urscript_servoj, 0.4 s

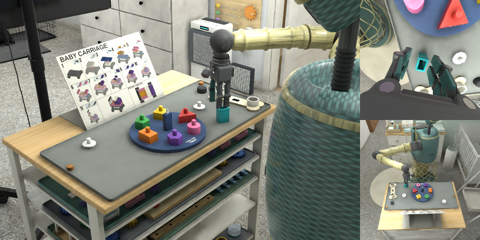R joints 124 90 61 129 94 92 -6, 505 -441 109, 1 1 -100, 71 -71 0, 50. Torso joints 543. Base. Camera -17 1060 871, 37 -80 -47, -91 -41 -2
servoj([2.1567, 1.5727, 1.0693, 2.2462, 1.6429, 1.6071, -0.1058])
rq_move(142)
set_torso([0.543])
set_base([0.000, 0.000, 0.0000])

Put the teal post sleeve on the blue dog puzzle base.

servoj([2.1611, 1.6188, 1.0651, 2.2344, 1.6176, 1.6328, -0.1695])
set_base([0.000, 0.000, -0.0004])
